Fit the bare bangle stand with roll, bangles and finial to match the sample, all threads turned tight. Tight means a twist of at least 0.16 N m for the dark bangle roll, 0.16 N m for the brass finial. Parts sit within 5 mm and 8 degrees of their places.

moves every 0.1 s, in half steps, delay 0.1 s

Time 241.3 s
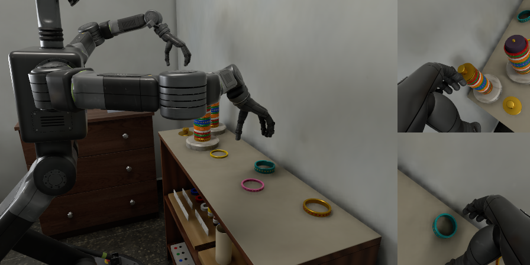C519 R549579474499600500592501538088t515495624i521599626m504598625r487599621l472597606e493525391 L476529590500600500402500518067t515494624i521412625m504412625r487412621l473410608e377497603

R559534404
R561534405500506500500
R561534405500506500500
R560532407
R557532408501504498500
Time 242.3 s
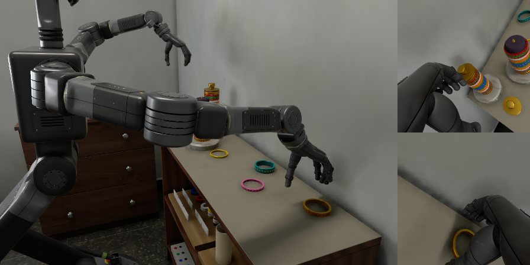C519 R579597428499600501595500531088t515495624i521599626m504598625r487599621l472597606e488535383 L476529590500600500402500518067t515494624i521412625m504412625r487412621l473410608e377497603

R526518458
R509510480500502500500
hold
hold
hold
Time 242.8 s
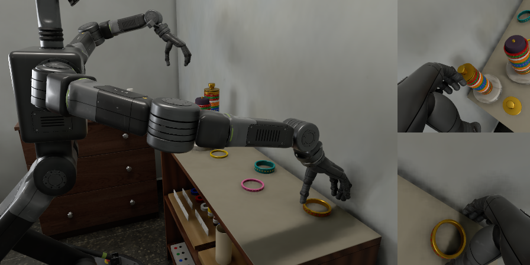C519 R583601421499600500596500529088t515495624i521599626m504598625r487599621l472597606e489537385 L476529590500600500402500518067t515494624i521412625m504412625r487412621l473410608e377497603

hold
hold
R499496502
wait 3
R498518499t500503500i500498500m500497500r500496500l500497501
R498536499t500509500i500492500m500491500r500490500l500492503
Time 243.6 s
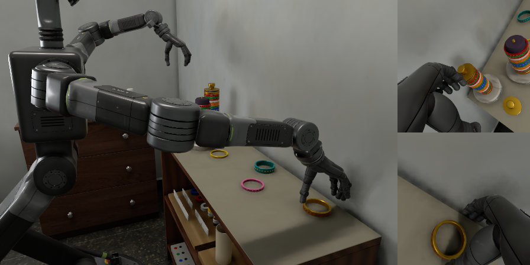C519 R583601421500600500596500529088t515495624i521599626m504598625r487599621l472596606e489537385 L476529590500600500402500518067t515494624i521412625m504412625r487412621l473410608e377497603

R496542499t500512500i500489500m500488500r500487500l500494502
R497530501t500511500i500489500m500490500r500494500l500496500
R498516499t500504500i500496500r500495500l499499499
Rt500504500i500499500m500501500r500496500l499501499
Rt501513500i500495500m501499500
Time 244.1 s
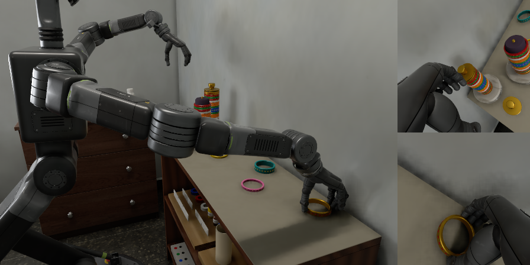C519 R583608421500600500596500529068t515504624i521589625m504586625r487586621l473583611e489540387 L476529590500600500402500518067t515494624i521412625m504412625r487412621l473410608e377497603

Rt502520499i499491500m501497500l499503498
Rt502521499i499489500m500495499l499503498
R497496501t502521498i499486500m500492499r500498500l499501498
R497472501
R493446506
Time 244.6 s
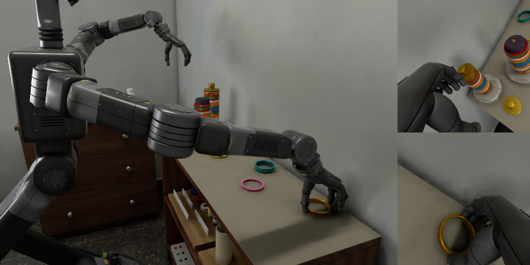C519 R583608421499600500596500529065t516508624i521589625m504586625r488583621l473583610e489540387 L476529590500600500402500518067t515494624i521412625m504412625r487412621l473410608e377497603

R483424524501498498500
R465424549
R452434572500496500500
R444448584e499466491
R441456591499496502500t500520499i500486500
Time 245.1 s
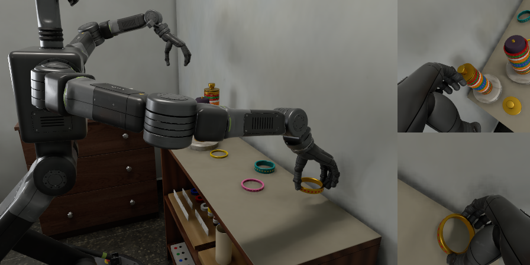C519 R576592432500600500595500531065t516508624i521589625m504586625r488582621l472584609e488531381 L476529590500600500402500518067t515494624i521412625m504412625r487412621l473410608e377497603

R439456590499496502500
R438456592500494500500
R438456592
R439456591500496500500
R442456589501496503500
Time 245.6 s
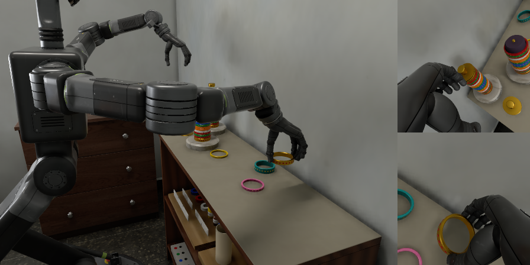C519 R562582454501600500594500534065t516507625i521589625m504586625r488582621l472584609e490526385 L476529590500600500402500518067t515494624i521412625m504412625r487412621l473410608e377497603

R441456591501494503500
R441456591
R439456591500496500500
R439456591500496500500e518470556
R439456591500494500500
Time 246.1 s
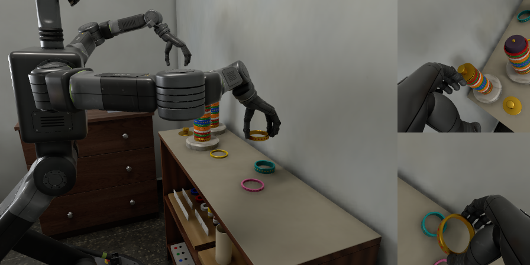C519 R547572477500600500593500537065t515507625i521589625m504586625r488582621l472584609e494521396 L476529590500600500402500518067t515494624i521412625m504412625r487412621l473410608e377497603

R440456589
R440458589500496500500
R440458587500496500500
R440456589500494500500
R440456589
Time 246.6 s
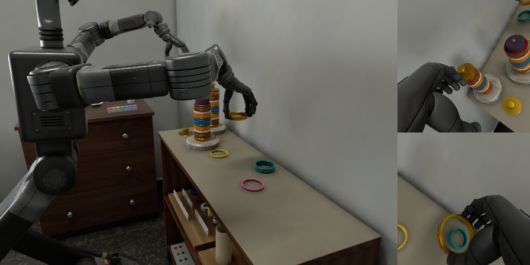C519 R532561500500600500591500541065t515507625i521589625m504586625r488582621l472584609e497515413 L476529590500600500402500518067t515494624i521412625m504412625r487412621l473410608e377497603

R442456589502496501500
R440458589502496501500
R440464589500496500500
R439470591500494500500
R438480592
